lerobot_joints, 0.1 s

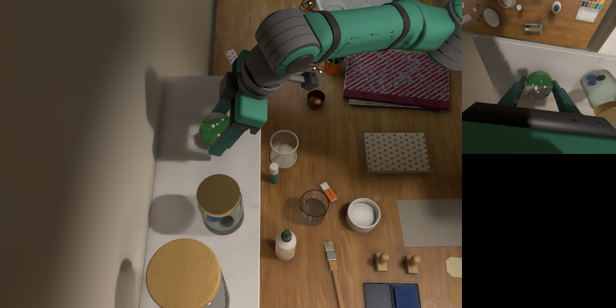R joints 19 111 -75 47 83 -92 29, 889 57 37, 44 0 -90, 0 100 0, 70. Camera 793 525 827, 8 -47 -88, -100 -4 -7
{"j1.pos": 19.3, "j2.pos": 111.1, "j3.pos": -75.2, "j4.pos": 47.4, "j5.pos": 82.9, "j6.pos": -91.9, "j7.pos": 29.2, "grip.pos": 54}

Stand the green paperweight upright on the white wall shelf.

{"j1.pos": 19.1, "j2.pos": 111.4, "j3.pos": -75.0, "j4.pos": 46.7, "j5.pos": 82.8, "j6.pos": -92.1, "j7.pos": 28.8, "grip.pos": 47}
